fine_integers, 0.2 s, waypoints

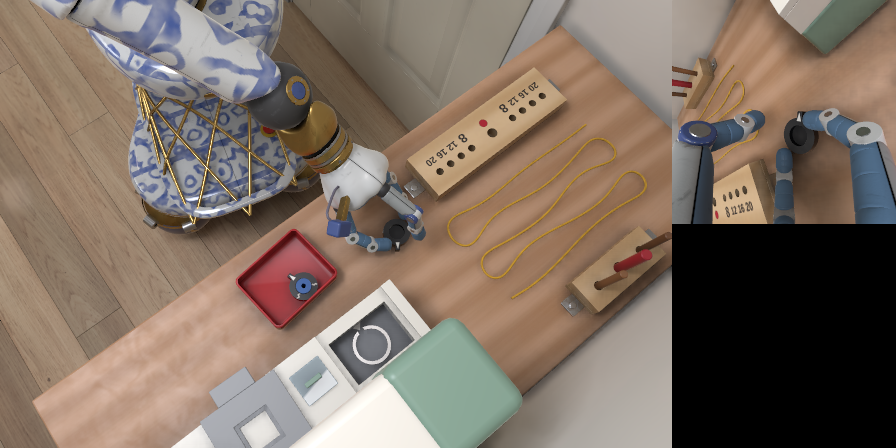R 576 192 30, 59 41 -69, -57 -40 -72, 43, tips 0 -30 146, 25 15 147, -25 15 147. Base. Camera 754 22 747, -29 12 -95, 38 92 0
57631,19223,3043,-21169,11059,-4723,4302,0,-2956,14629,2527,1497,14655,-2548,1507,14678,0,0,0

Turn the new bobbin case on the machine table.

57625,19244,3005,-21197,10953,-4758,3587,0,-2456,14629,2077,1198,14655,-2048,1156,14678,23,3,1
